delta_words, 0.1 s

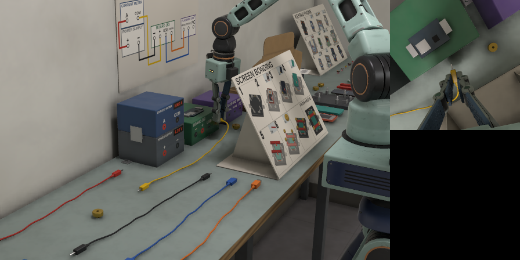R 79 573 1733, -5 100 5, 74 0 67, 11. Base. Camera 659, 0 34 94, 100 0 0

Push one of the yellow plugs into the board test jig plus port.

R left 5 near 8 ccw 12 close 10 B500500500
